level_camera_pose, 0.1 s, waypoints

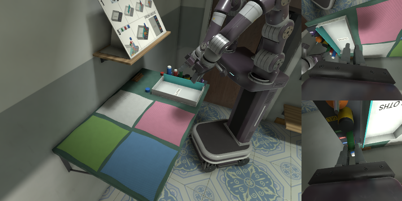R 200 595 1055, -55 79 28, -46 -1 -89, 21. L 218 488 755, -22 93 30, -80 1 -60, 15. Base. Camera 704, -1 64 77, 100 1 0
R550649514445579528454499411021 L555622439478593530420501440015 B500500500

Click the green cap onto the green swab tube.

R550648514446579528453499412011 L554622439478593530420500439015
